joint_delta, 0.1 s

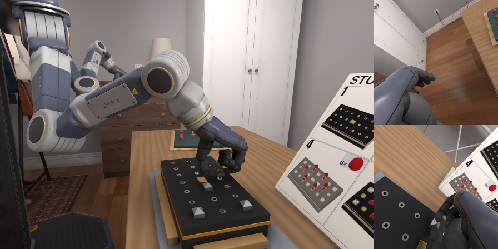R joints 85 42 -30 75 43 -81 -36, 376 -643 53, 0 0 -100, 96 -27 0, 5, tips 17 32 107, 18 59 108, 7 45 62, -10 43 56, -22 42 50. L joints -58 59 65 134 -44 -108 -47, 402 175 194, 0 -1 -100, -100 0 0, 96, tips 15 12 123, 21 -106 124, 4 -106 125, -13 -107 122, -28 -104 102. Torso joints 454. Base. Camera 108 -942 248, 51 83 -21, 85 -52 0

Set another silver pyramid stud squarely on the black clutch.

R500495500496498506495495t501507497i501492496m500499501r500500500l500500500 B500500500
